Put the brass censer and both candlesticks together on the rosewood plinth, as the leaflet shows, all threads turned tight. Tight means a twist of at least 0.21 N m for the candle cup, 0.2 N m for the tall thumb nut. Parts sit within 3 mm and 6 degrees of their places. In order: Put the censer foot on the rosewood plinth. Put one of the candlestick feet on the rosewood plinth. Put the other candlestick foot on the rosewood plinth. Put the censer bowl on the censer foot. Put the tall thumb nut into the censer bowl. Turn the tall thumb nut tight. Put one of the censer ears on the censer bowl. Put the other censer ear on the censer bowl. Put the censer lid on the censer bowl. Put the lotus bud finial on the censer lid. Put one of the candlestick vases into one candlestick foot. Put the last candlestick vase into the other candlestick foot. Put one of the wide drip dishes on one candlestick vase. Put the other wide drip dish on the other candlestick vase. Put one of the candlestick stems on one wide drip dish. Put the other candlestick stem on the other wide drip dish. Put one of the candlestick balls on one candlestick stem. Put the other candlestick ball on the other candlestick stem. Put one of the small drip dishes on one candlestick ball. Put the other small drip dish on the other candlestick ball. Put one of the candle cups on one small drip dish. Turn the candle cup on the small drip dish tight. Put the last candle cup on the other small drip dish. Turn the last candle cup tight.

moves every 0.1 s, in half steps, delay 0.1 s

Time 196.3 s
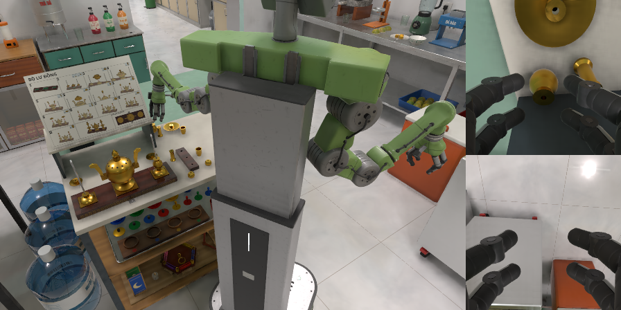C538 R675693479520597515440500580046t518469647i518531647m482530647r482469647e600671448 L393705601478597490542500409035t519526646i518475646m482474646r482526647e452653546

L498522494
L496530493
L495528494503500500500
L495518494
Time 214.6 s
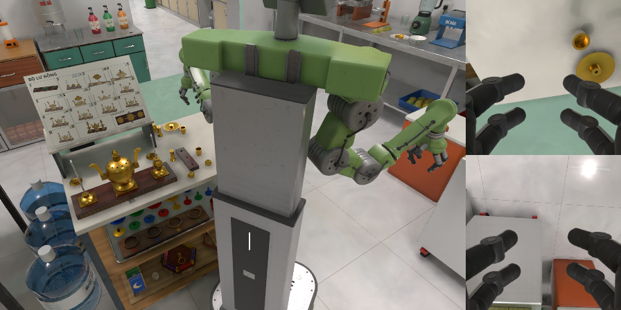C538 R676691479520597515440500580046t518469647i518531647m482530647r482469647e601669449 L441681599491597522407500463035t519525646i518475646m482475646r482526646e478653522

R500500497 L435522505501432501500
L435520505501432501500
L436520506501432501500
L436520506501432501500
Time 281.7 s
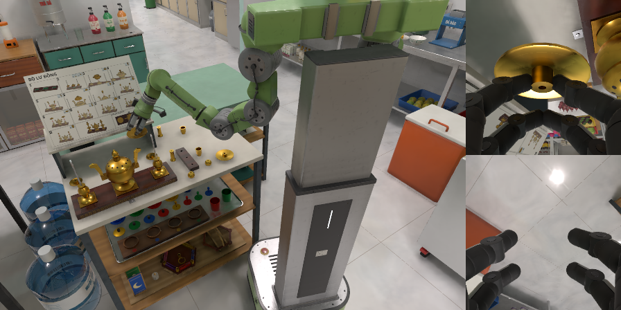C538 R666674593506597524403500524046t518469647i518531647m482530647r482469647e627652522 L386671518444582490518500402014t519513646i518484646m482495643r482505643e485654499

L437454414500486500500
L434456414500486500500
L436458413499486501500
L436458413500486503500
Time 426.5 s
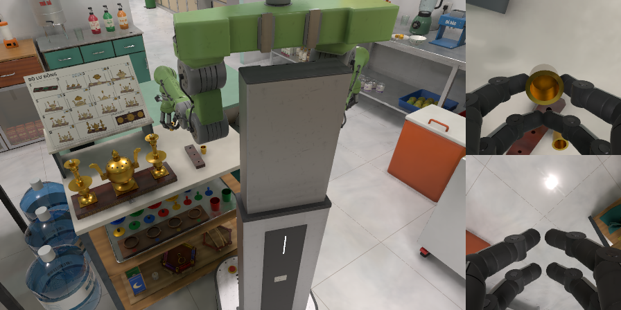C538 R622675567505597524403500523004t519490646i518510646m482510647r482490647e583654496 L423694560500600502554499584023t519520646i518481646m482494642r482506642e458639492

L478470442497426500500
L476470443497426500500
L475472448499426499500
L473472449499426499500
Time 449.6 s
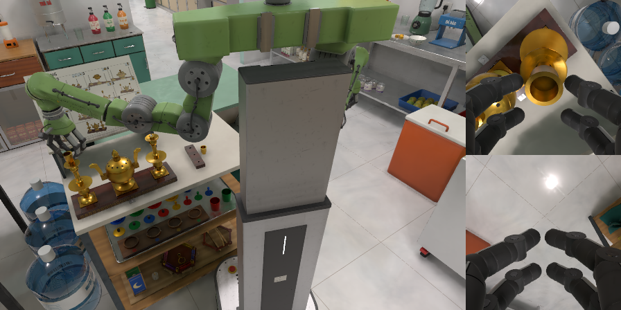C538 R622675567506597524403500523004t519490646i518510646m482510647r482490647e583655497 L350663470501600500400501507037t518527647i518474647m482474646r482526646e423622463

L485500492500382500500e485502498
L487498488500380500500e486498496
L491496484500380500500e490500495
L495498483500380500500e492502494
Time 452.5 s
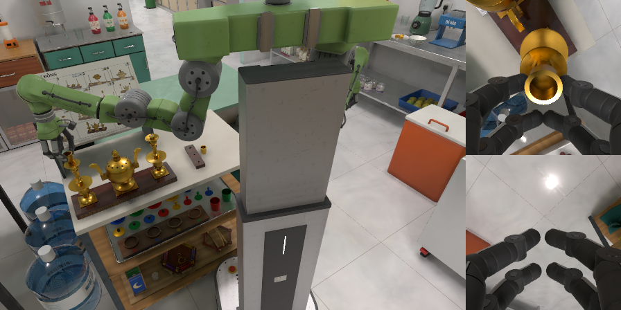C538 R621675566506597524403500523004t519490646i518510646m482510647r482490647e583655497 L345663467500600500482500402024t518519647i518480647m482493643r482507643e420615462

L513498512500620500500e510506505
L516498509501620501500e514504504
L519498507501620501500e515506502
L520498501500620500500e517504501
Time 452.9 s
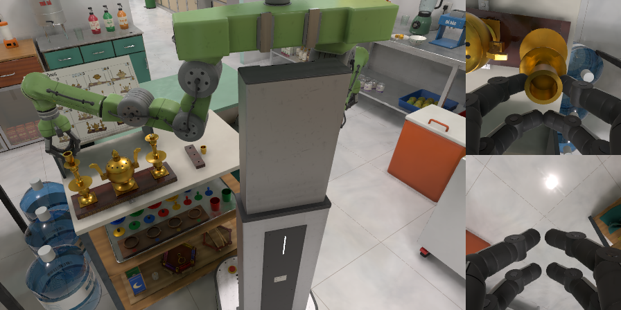C538 R621675566506597524403500523004t519490646i518510646m482510647r482490647e583655497 L347663470500600500414500449024t518519647i518480647m482493643r482507643e422616463

L521500497500620500500e516504499
L522500494500620500500e516506497
L519500491500620500500e514506495
L516498485500620500500e513504494
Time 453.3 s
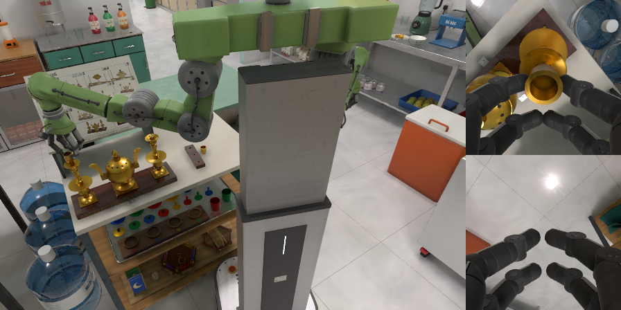C538 R621675566506597524403500523004t519490646i518510646m482510647r482490647e583655496 L351663470500600500405500531024t518520647i518480647m482493643r482507643e426617463

L515498484501620499500e510504494
L511500482500622500500e507504493
L507500481500622500500i500513496e505504493
L503498479500620500500t500495499i500506499r500499500e502498493
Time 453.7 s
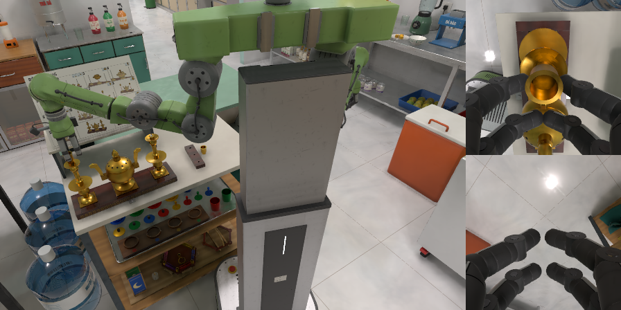C538 R622675566506597524403500523004t519490646i518510646m482510647r482490647e583655496 L353663468500600500461500592024t518520647i518480647m482493643r482507643e428618462

L500500479500620500500t500501500i500501500m500499500r500501500e499494493
L499500484500590500500t500501500i500499500
L500500492500546500500t500501500i500498500m500498500r500502500
Lt500502499i500498499m500497500r500503500
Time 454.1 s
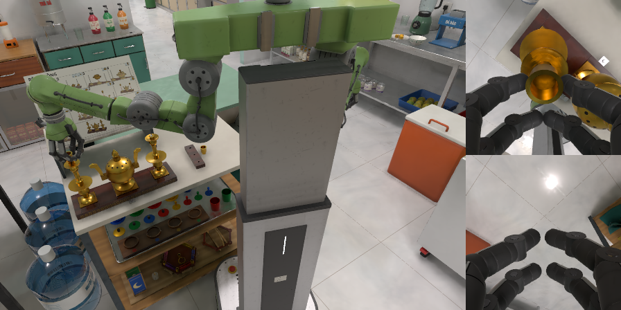C538 R622675566506597524403500523004t519490646i518510646m482510647r482490647e583655496 L354663464500600500538500593027t518522647i518479647m482492643r482508643e429617460

Lt500503499i500497499m500496500r500504500
Lt500506499i500494499m500487502r500512502
L501498499t500504500i500496500m500486503r500513503
Lt500501500m500488503r500512503
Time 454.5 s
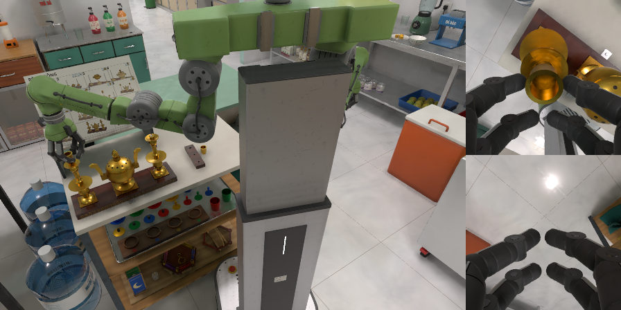C538 R621675566506597524403500523004t519490646i518510646m482510647r482490647e583655496 L353663464500600500543500590034t518525646i518476646m482487643r482513643e429617460

L503498500501486499500m500493502
L504498507501444499500m500496501r500504501
L502498514500402500500
L502498517500382500500
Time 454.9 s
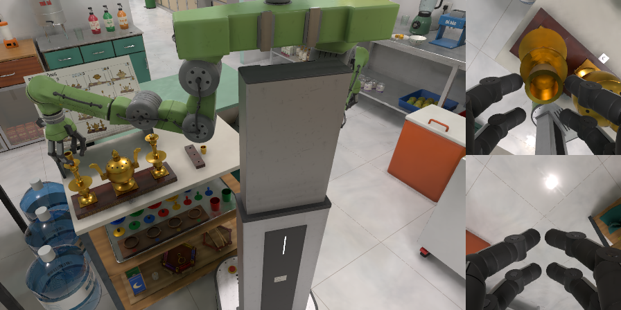C538 R621675566506597524403500523004t519490646i518510646m482510647r482490647e583655496 L354663464501600501528499596037t518527646i518473646m482475646r482525646e428618461

L499498517500380500500r500501500
L495498515500380500500e488516508
L492498512500382500500e488506508
L490498509500380500500e487498506
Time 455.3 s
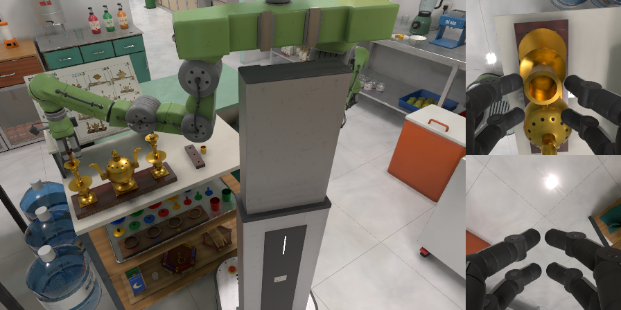C538 R622675566506597524403500523004t519490646i518510646m482510647r482490647e583655496 L353663468500600501447500585037t518526646i518473646m482474646r482526646e426622462

L487498509500378500500e484498506
L486500505500380500500e483500505
L484498501500380500500e481498503
L483498496500380500500e482498500
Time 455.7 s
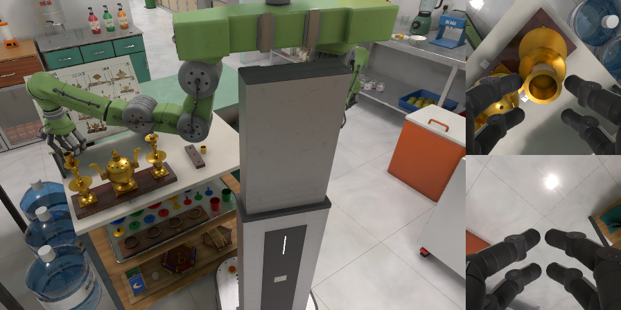C538 R621675566506597524403500523004t519490646i518510646m482510647r482490647e583655497 L350663470500600500401500516037t518526646i518473646m482474646r482526646e423622463

L485498492500380500500e483500499
Re500500500 L487498488500380500500e485504498
Re500496500 L490498485500380500500e486504496
L493500483500380500500e489500494
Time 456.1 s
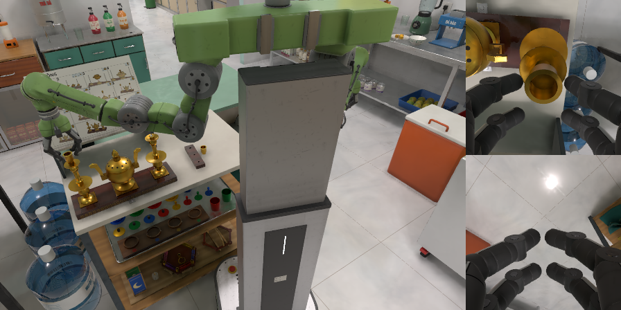C538 R621675566506597524403500523004t519490646i518510646m482510647r482490647e583655497 L346663469500600500423500436037t518526646i518473646m482474646r482526646e420622463

Re499498499 L494498481500380500500e493500493
L498498480500380500500e496498493
L504498480500380500500e500498492
L507498481500380500500e505500493
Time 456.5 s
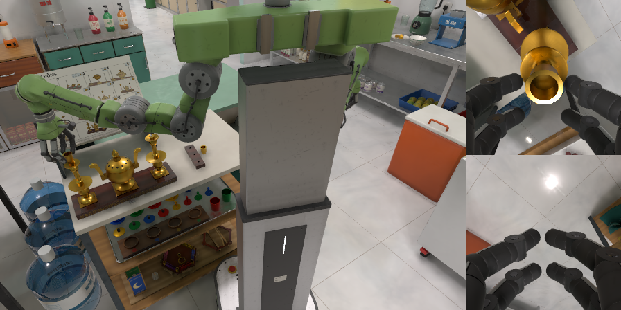C538 R621675566506597524403500523004t519490646i518510646m482510647r482490647e583655496 L345663466500600500498500400037t518526646i518473646m482474646r482526646e418622461

L511498482500380500500t500497500i500503500m500502500r500497500e507502493
L512498484500380500500i500504499m500504499r500496499e510502494
L513498488500394500500t500500501i500500501m500500501r500500501e512502495
L509498492500436500500t500496500i500504500m500504500r500496500
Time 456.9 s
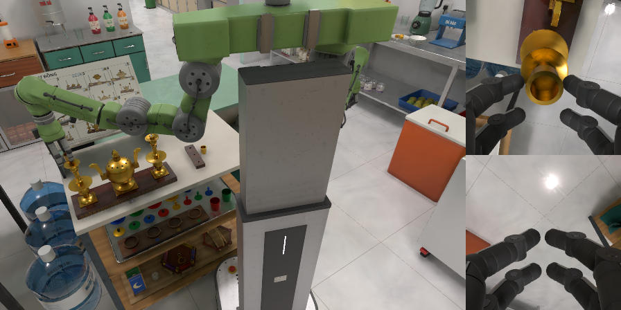C538 R621675566506597524403500523004t519490646i518510646m482510647r482490647e583654496 L346663463500600500574500433033t518524646i518475646m482476646r482524646e420622460

Lt500495500
L503498497t500494500i500505500m500505500r500495500
Lt501500500i500505500m500505500r500496500
L501498499500500500500t500501499i500499500m500504500r500496500
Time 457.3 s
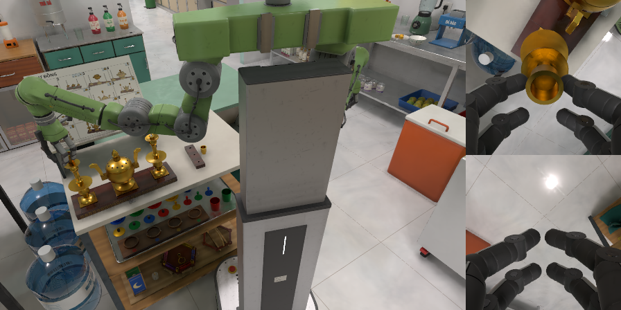C538 R622675566506597524403500523004t519490646i518510646m482510647r482490647e583654496 L347663462500600501590500456027t518521647i518478647m482480646r482520646e421623460

Lt500496499i500503499m500502499r500498499
Lt500491497i500508497m500506497r500494497
Lt500488497i500514496m500510496r500490496
Li500513496m500510497r500490497
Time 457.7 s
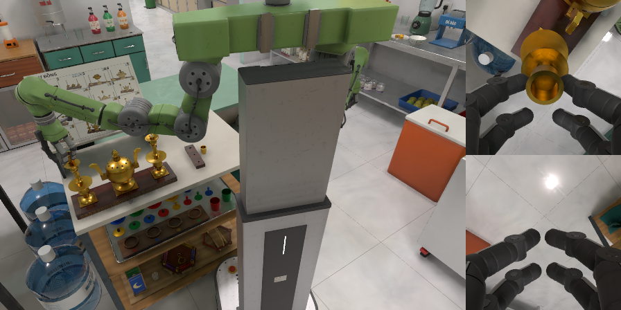C538 R621675566506597524403500523004t519490646i518510646m482510647r482490647e583654496 L347663462500600500590500456026t519521647i518479646m482484645r482516645e421623460

L500498500500514500500m500506498r500494498
L494498502500556500500
L491498508500598500500i500512496m500499500r500501500
L489498512501618501500t500491497
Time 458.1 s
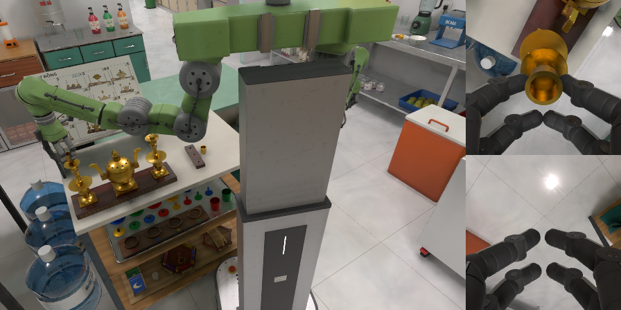C538 R622675566506597524403500523004t519490646i518510646m482510647r482490647e583654496 L347663462500600500582500443024t519520647i518480646m482493642r482508642e420622460

L492498515501620501500t500490496i500513495m500501500r500499500
L496498517501620501500i500513496m500501500r500499500
L502498517500620500500
L505498517500620500500e504490507
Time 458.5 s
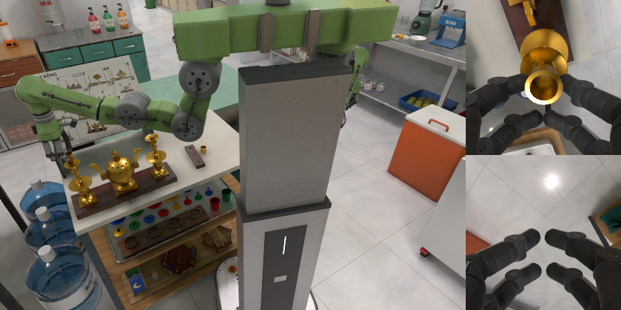C538 R622675566506597524403500523004t519490646i518510646m482510647r482490647e583654496 L345663465500600500512500401024t519520647i518480646m482492642r482508642e420617461

L509498516501620501500e507498507
L512498513501620501500e510504505
L515498511500620500500e512504505
L518498508500620500500e514502504
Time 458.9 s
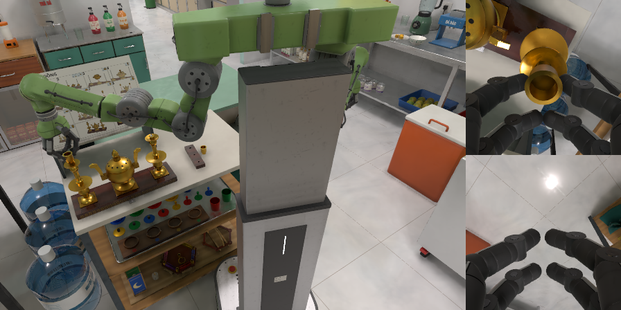C538 R621675566506597524403500523004t519490646i518510646m482510647r482490647e583654496 L346663469500600500433500426024t519520646i518480646m482492643r482508642e421616463

L520498504500620500500e517502501
L520498501501620501500e518504500
L521498497501620501500e517506498
L520498493500620500500e516506497
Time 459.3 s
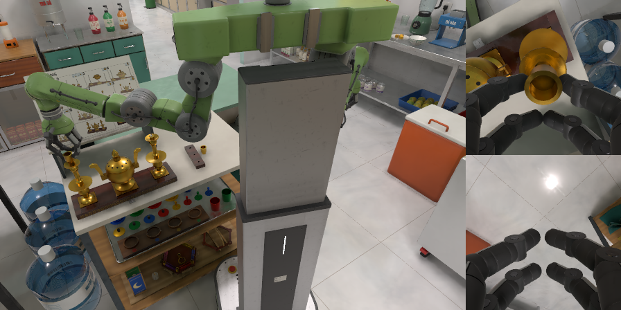C538 R621675566506597524403500523004t519490646i518510646m482510647r482490647e583654496 L349663470500600500400500502024t519520646i518480646m482492643r482508642e424617463

L518498490500622500500e512504495
L515498487500622500500e510504494
L512498484500620500500e507506493
L510498481500620500500e506502492
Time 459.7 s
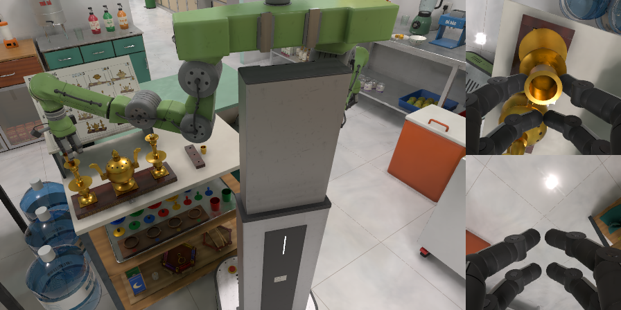C538 R621675566506597524403500523004t519490646i518510646m482510647r482490647e583654496 L352663469500600500436500577024t519520646i518480646m482492643r482508642e427618462

L505498479500622500500t500494498i501509497e505498493
L501498480500622500500t500498500i500502500e500496492
L498498483500606500500t500501500i500499500m500499500r500501500e499496493
L499500490503562500500t500501500i500499500m500498500r500502500
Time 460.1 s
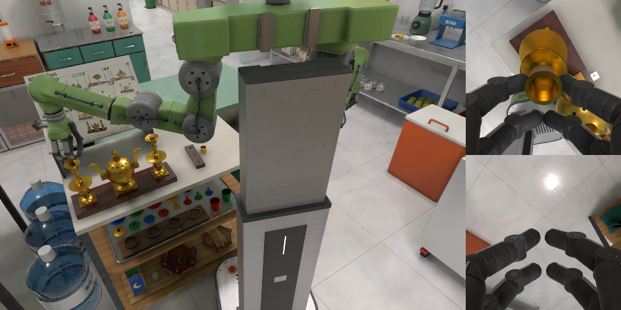C538 R621675566506597524403500523004t519490646i518510646m482510647r482490647e583654496 L354663465500600500516500599025t519520647i518479647m482492643r482508642e428618461

L500500494501524499500t500502499i500498499m500497500r500503500
L502498496500504500500t500503500i500498500m500497501r500503501
L501498499t500506500i500494500m500489502r500511502
Lt500504500i500496500m500487503r500513503
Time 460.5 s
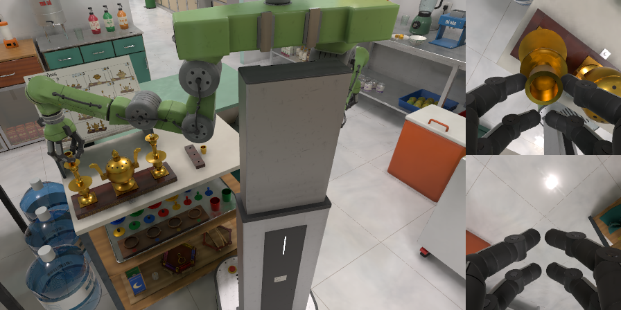C538 R621675566506597524403500523004t519490646i518510646m482510647r482490647e583654496 L353663464501600501543499590030t519523646i518477646m482490643r482510643e428617460

Lm500488503r500512503
L503498500500486500500m500492502r500508502
L505498506499444501500t499500500m500495501
L505498512499402501500r500503500
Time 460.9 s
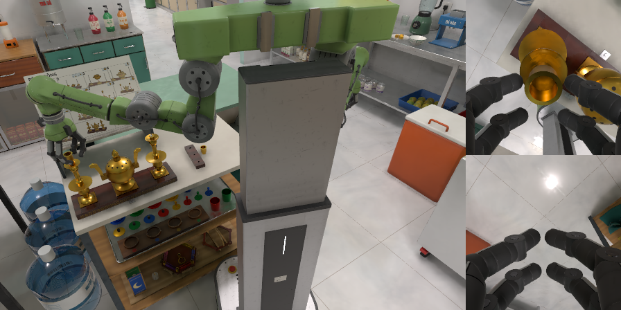C538 R622675566506597524403500523004t519490646i518510646m482510647r482490647e583654496 L353663464500600500540499592037t519526646i518473646m482477646r482523646e428617460

L503498516500382500500r500502500
L499498517500380500500
L495498515500380500500e490512506
L491498514500380500500e490502506
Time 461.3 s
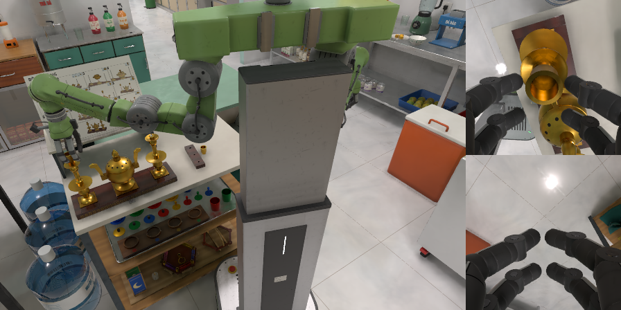C538 R622675566506597524403500523004t519490646i518510646m482510647r482490647e583654496 L353663467500600500466500594037t518527646i518473646m482474646r482526646e427622462

L491498511500380500500e488498505
L488498508500380500500e486500505
L486500505501380501500e484500503
L483498499501380501500e483498502
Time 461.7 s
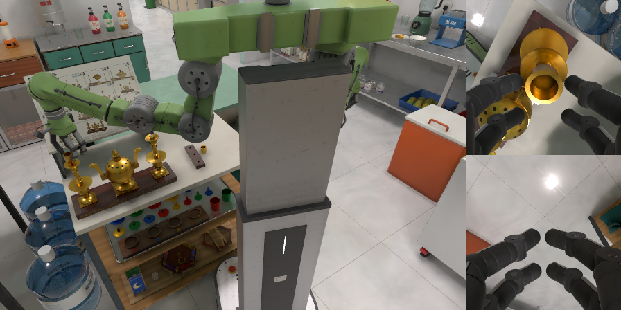C538 R621675566506597524403500523004t519490646i518510646m482510647r482490647e583654496 L351663470500600500407501536037t518527646i518473646m482474646r482526646e424622463

L483498496500380500500e482500500
Re500500500 L485498492500380500500e483502499
L485498489500380500500
L488496487500380500500e488502495
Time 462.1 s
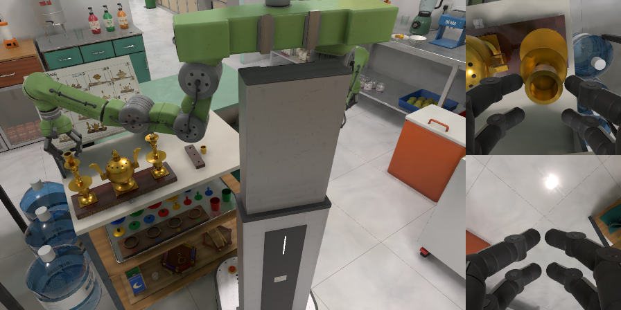C538 R621675566506597524403500523004t519490646i518510646m482510647r482490647e583655496 L347664470500600500411500453037t518527646i518473646m482474646r482526646e421622463

L493498483499380501500e493498495
L497498481499378501500e496498493
L500500479500380500500e498500491
L501498480501380501500e500500492
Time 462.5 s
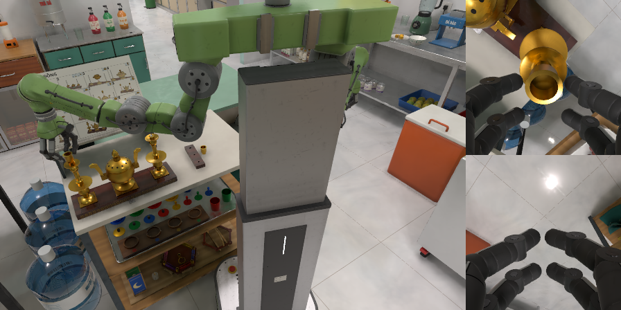C538 R621675566506597524403500523004t519490646i518510646m482510647r482490647e583654496 L345663467500600500477500403037t518527646i518473646m482474646r482526646e419622462

L507498481501380501500e505500493
L511498482500380500500t500497500i500503500m500502500r500497500e507500493
L514498485500380500500t500495499i500508498m500508498r500493498e510502494
L513498488500394500500t501500500i500500501m500500501r500500501e510502496
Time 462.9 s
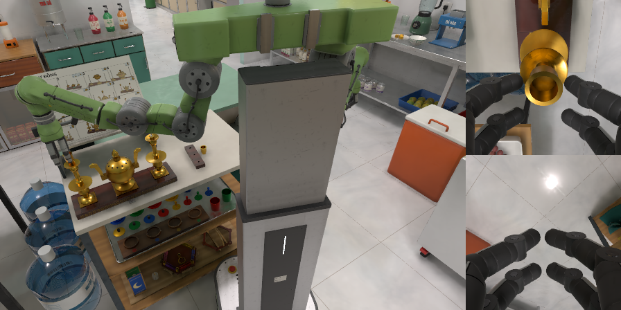C538 R621675566506597524403500523004t519490646i518510646m482510647r482490647e583654496 L346663463500600500559500419036t518526646i518474646m482474646r482526646e420622460

L510498491500436500500t500496501i500503501m500504501r500497501
Lt500492501i500503501m500503501r500493501
Lt500494500i500505500m500505500r500495500
Lt500499500i500506500m500506500r500495500
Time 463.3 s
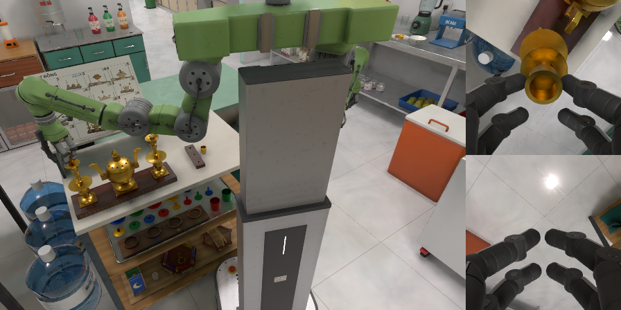C538 R622675566506597524403500523004t519490646i518510646m482510647r482490647e583654496 L347663462500600500590500457026t518520647i518478647m482480647r482519647e421623460

Lt500490496i500513496m500512496r500489496
Lt500477490i500530486m500528486r500472486
L501500499t500467482i500543473m500538475r500462475
L500498500500514500500m500528481r500471481
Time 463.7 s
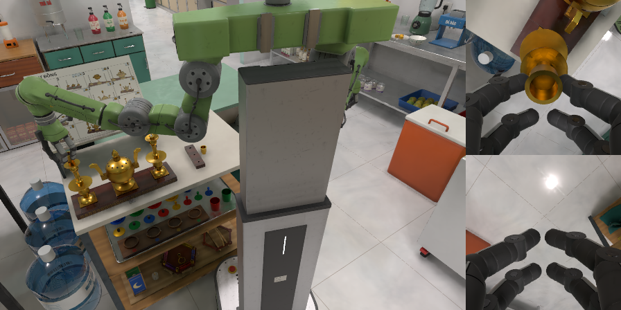C538 R621675566506597524403500523004t519490646i518510646m482510647r482490647e583654496 L347663462500600500590500456023t518519647i518480647m482493642r482507642e421623460

L496498504500556500500t500469484i500540476m500525484r500475484
L490498509500598500500t500470485r500476485
L491498514500618500500t500471485i500540477m500524485
L493498517500620500500i500539477
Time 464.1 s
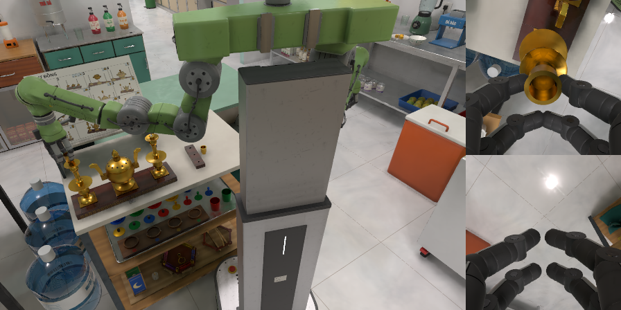C538 R621675566506597524403500523004t519490646i518510646m482510647r482490647e583654496 L346663463500600500569500427022t519518646i518481646m482495641r482505641e420621460

Re500502500 L498498518501620501500e502470506
L502498517501622501500e504482507
L506498516500620500500e504496507
L509498516500620500500e504502507
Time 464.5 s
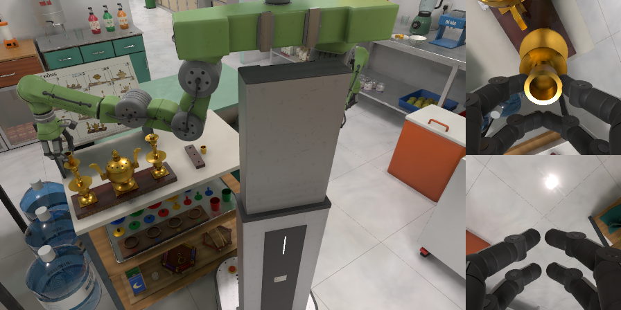C538 R621675566506597524403500523004t519490646i518510646m482510647r482490647e583654496 L345663466500600500490500401022t519518646i518481646m482495641r482505641e420616462

L513498515500620500500e508502506
L516498512500622500500e512500505
Re500502500 L519498507500620500500e514500504
L520498504500622500500e516504499
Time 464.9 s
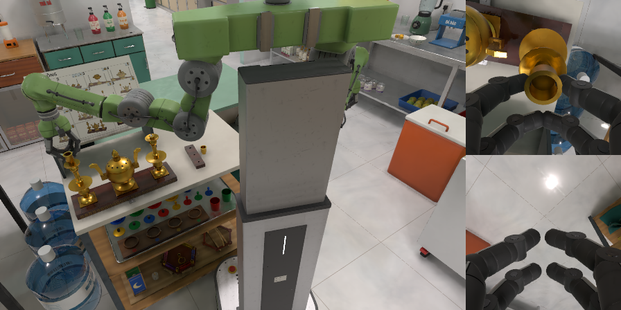C538 R621675566506597524403500523004t519490646i518510646m482510647r482490647e583654496 L346664469500600500418500442022t519518646i518481646m482495641r482505641e422616463

L521498500500620500500e516506499
L521498497500620500500e516504497
L520498493500622500500e516504497
L519496488500622500500e514506495
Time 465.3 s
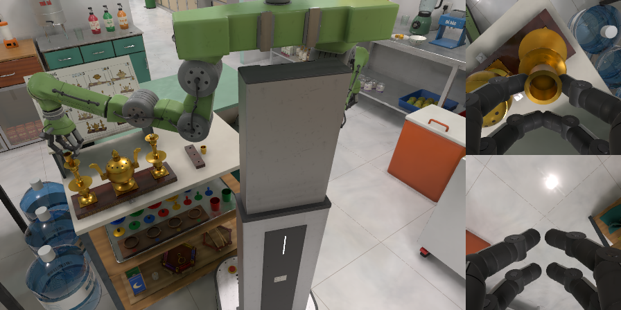C538 R621675566506597524403500523004t519490646i518510646m482510647r482490647e583654496 L350664470500600500403500524022t519518646i518481646m482495641r482505641e425617463

L515498484500620500500e510504494
L512498484499606499500e507500493
Re500502500 L506496489499566499500e504494496
hold
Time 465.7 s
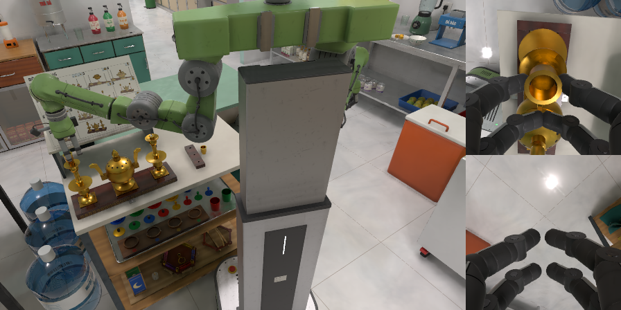C538 R621675566506597524403500523004t519490646i518510646m482510647r482490647e583654496 L353664468500600500452500588022t519518646i518481646m482495641r482505641e428618462

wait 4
Li501540477
Li501540477
Li502540477
Li502539477
Li502539477
L500496497501508501500i502539477m500523485
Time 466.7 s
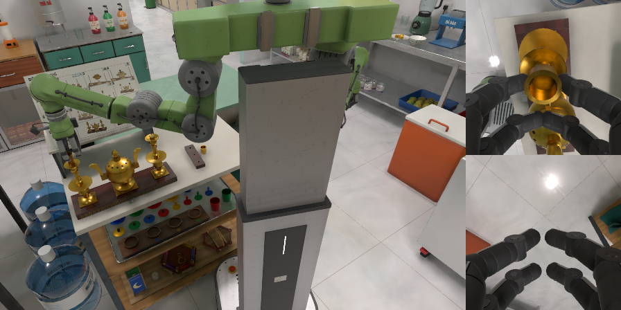C538 R621675566506597524403500523004t519490646i518510646m482510647r482490647e583655496 L353664468500600500460500592022t520518646i518480646m482495641r482505641e428617462

L502496496501522501500i502540477e500508497
L503496495501532501500i502540477
L502496496500524500500i502540477
Li502540477
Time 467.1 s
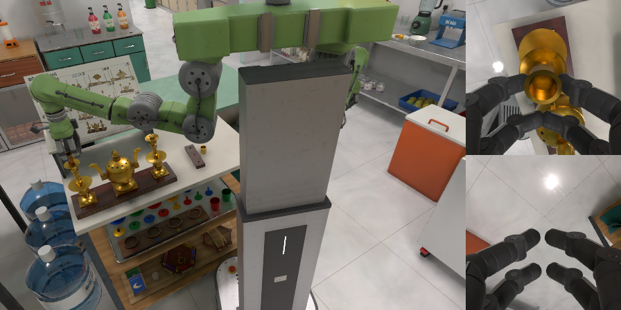C538 R621675566506597524403500523004t519490646i518510646m482510647r482490647e583655497 L354663467500600500473500596022t520518646i518480646m482495641r482505641e428619462

Li502540477
Li503540477
L501496499501508501500i503540477r500477486
L502498496501522501500t498471486i503540477
L503498495499530501500i503540477
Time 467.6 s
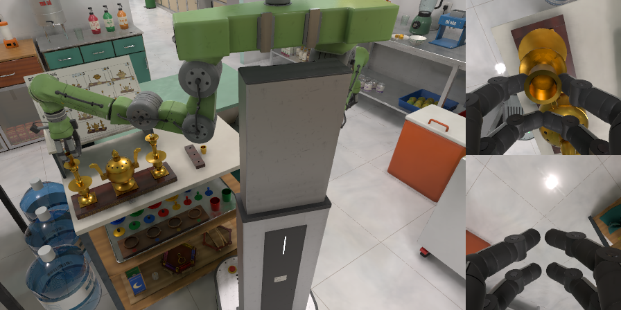C538 R621675566506597524403500523004t519490646i518510646m482510647r482490647e583655497 L354663467500600501477500597022t520518646i518480646m482495641r482505641e428618462

L502498496499522501500i503540477e500502500
Lt498472486i503540477
Li503538478m500523486
Lt499473487i503538479m500522487r500478487
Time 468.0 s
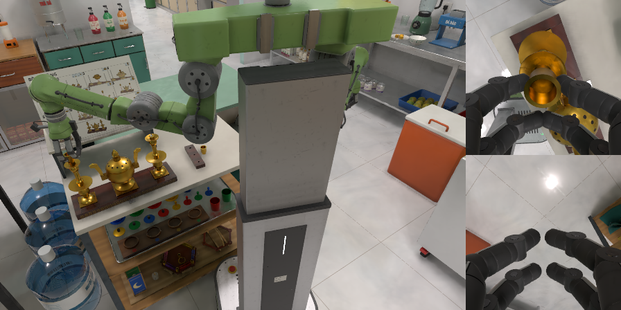C538 R621675566506597524403500523004t519490646i518510646m482510647r482490647e583655497 L353664467499600500489500599021t518517646i518481646m482495641r482505641e429618461

L506498498t500482492i502526488m500515492r500485492
L509498498501500499500t500496498i501507498m500504498r500496498
L507498499501486499500t500501500i500499500m500499500r500501500
L504498504501444499500t500501500i500499500r500501500
L499498511500404500500t500501500i500498500m500499500r500501500
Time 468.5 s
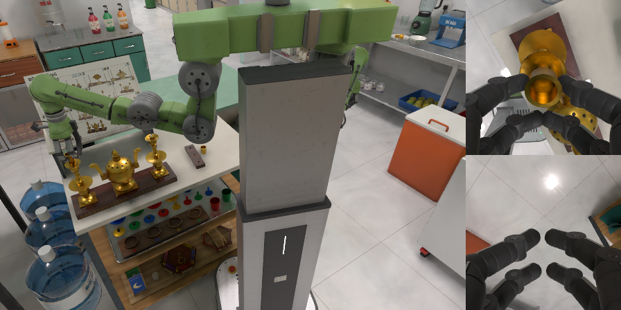C538 R621675566506597524403500523004t519490646i518510646m482510647r482490647e583655497 L354663467500600500486500599024t518520647i518480647m482494642r482506642e429618461

L495498515500386500500t500501500i500498500m500498500r500502500
L492498512500396500500t500506500i500494500m500489502r500511502
L496500504500438500500t500507500i500494500m500486503r500514503
L500498500500478500500t500505500i500497500m500486504r500514504
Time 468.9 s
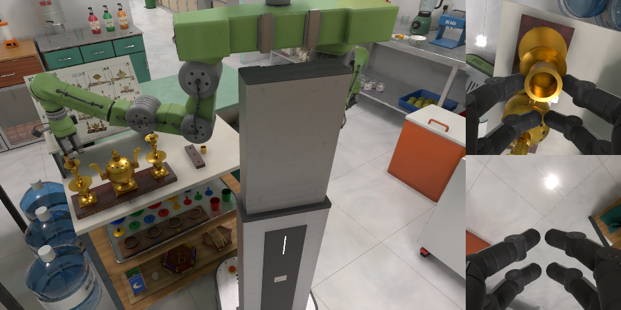C538 R622675566506597524403500523004t519490646i518510646m482510647r482490647e583655497 L353663470500600500425500566031t518523647i518476647m482490643r482510642e426622463

Lt500501500m500490503r500510503
Lt500499500i500501500
Lr500503501
Lm500498500r500502500
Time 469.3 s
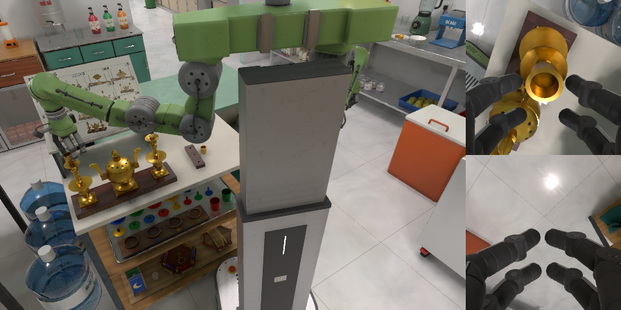C538 R621675566506597524403500523004t519490646i518510646m482510647r482490647e583655497 L352663470500600500419500558038t518527647i518473647m482476647r482524646e426623463

L503500497
hold
hold
hold
L499498496
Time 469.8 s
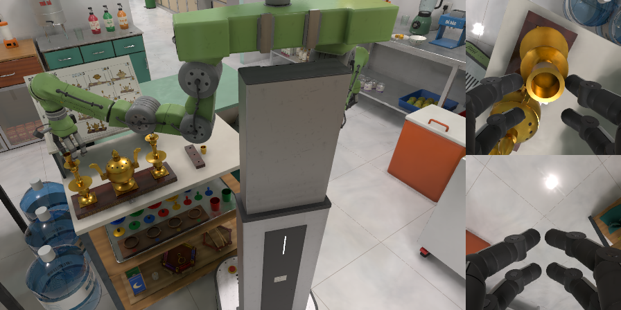C538 R621675566506597524403500523004t519490646i518510646m482510647r482490647e583655497 L352664470500600500419500558037t518527647i518473647m482474647r482526646e426623463

L496498496500498500500t500497500i500503500m500503500r500498500
Lt500491500i500509500m500508500r500492500
Lt500493500i500506500m500506500r500494500
Lt500491497i500514496m500513496r500487496
